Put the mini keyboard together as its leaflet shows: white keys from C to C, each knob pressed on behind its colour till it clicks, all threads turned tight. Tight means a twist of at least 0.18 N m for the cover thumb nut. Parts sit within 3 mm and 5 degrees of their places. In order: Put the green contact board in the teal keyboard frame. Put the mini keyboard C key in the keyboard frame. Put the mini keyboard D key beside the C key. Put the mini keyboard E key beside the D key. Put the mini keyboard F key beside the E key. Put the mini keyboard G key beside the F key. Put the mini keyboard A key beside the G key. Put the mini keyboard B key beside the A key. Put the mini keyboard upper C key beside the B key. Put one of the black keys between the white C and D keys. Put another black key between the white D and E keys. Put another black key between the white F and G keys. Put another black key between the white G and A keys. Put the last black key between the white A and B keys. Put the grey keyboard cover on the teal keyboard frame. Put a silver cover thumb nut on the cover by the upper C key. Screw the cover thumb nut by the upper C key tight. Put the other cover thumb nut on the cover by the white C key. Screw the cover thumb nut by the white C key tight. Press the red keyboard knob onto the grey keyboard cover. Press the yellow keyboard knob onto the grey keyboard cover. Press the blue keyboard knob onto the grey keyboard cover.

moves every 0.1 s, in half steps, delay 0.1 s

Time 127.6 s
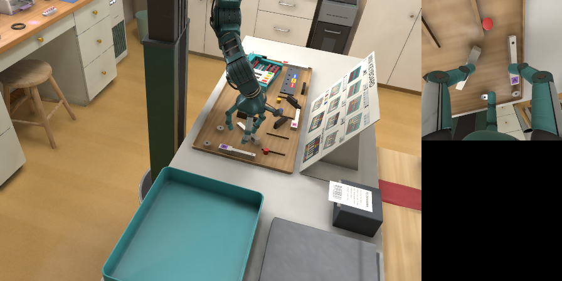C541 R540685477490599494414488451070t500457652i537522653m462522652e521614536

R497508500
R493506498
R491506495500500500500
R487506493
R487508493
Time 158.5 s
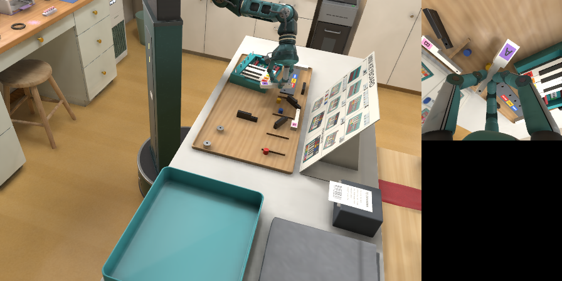C541 R576674539500600500496500600009t500482652i509505649m492505649e521613595

R501500502i498489496m503488496 B501501463
Ri498489496m503488496 B501501473
Ri498489496m503488496 B501501484
R501500502i498489496m503488495
Ri498489496m503488495
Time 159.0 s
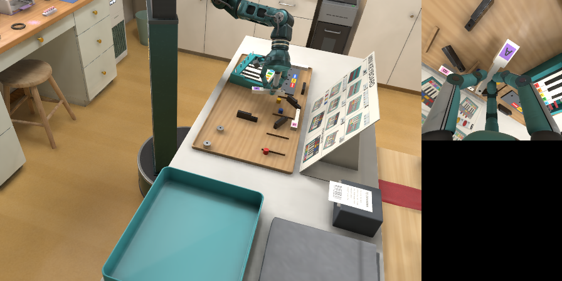C541 R569675530500600500507500600009t500482652i509505649m492505649e521613592

Ri498489496m503488496
Ri498489496m503488496
R500498500i498489496m503488496
Ri498489496m503488496
Ri498489496m503488496
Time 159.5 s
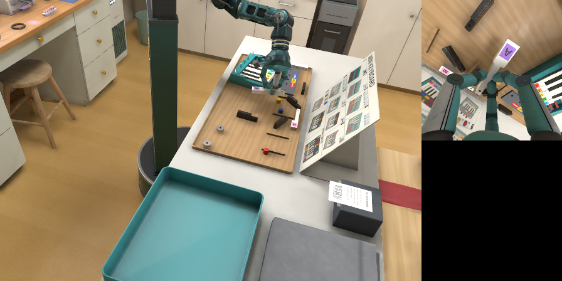C541 R569674531500600500506500600009t500482652i509505649m492505649e521613592

Ri498489496m503488496
Ri498489496m503488495
Ri498489496m503488495
R500500503500504500500i498489497m503488496 B500500500
R499500514500522500500i498489496m503488496
R500500528499542498500t500520489i498489496m503488496
R500496544497564497500i498489496m503488496
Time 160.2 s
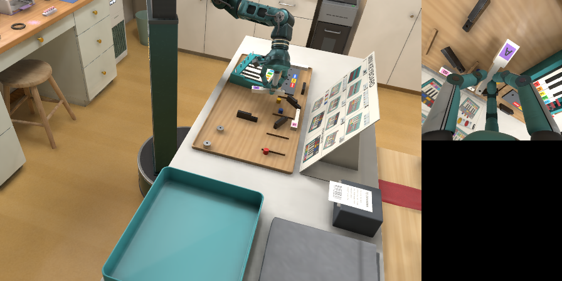C541 R569674532500600500514500599009t500482652i509505649m492505649e521613592

R498494555497580493500i498489496m503488496
R499492560497588487500i498489496m503488495
R498490561498590481500i498489496m503488495
R497486559499588473500i498489496m503488495
R497486559499584464500i498489496m503488496
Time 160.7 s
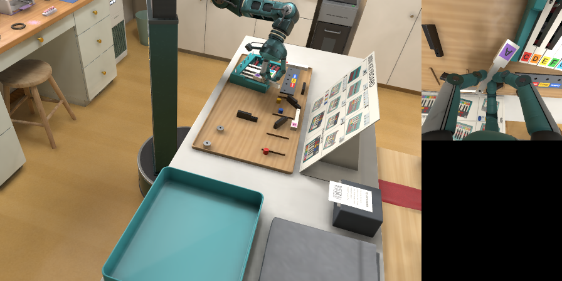C541 R569672548511599492582496558009t500482652i509505649m492505649e519613597

R494488559502580458500i498489496m503488496
R491494559506578454500i498489496m503488496
R486506565516580459500i498489496m503488496
R484514569528582467500i498489497m503488496
R498512564533582474500i498489497m503488496
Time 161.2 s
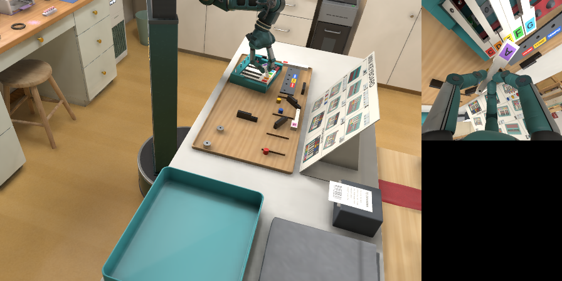C541 R567671564535591478591461484009t500482652i509505649m492505649e503614606

R511508555538582480500i498489496m503488496
R513500554541582487500i498489496m503488496
R508492555543582493500i498489496m503488496
R504494556545582505500i498489496m503488495
R503500554545580515500i498489496m503488495
